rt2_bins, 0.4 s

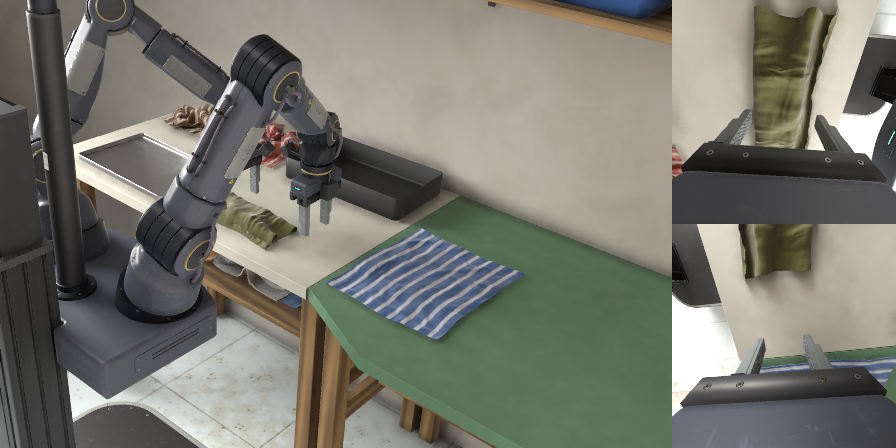R 416 -226 80, 4 0 -100, 100 0 4, 55. L 417 1 62, 6 0 -100, -100 0 -6, 91. Base. Camera -753 -1172 919, 70 53 -49, 63 -77 7

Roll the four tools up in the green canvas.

0 139 106 129 128 134 128 121 140 111 120 130 138 128 36 128 128 128
